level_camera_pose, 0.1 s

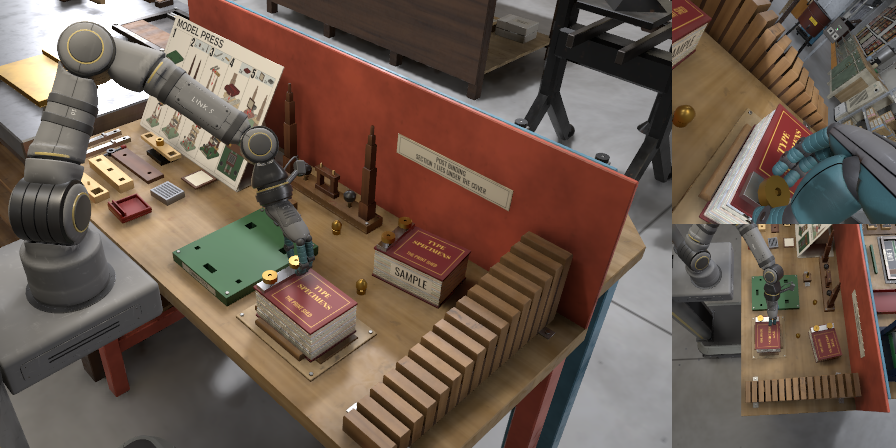R -51 785 934, -1 100 1, 54 1 -84, 31, tips 13 18 104, 18 61 105, 3 61 106. Base. Camera 1765, 2 60 80, 100 -3 0
R487696483499600501554501416031t500500500i500500500m500500500 B500500500

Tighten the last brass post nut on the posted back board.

R487696483500600500589500455031t499500500
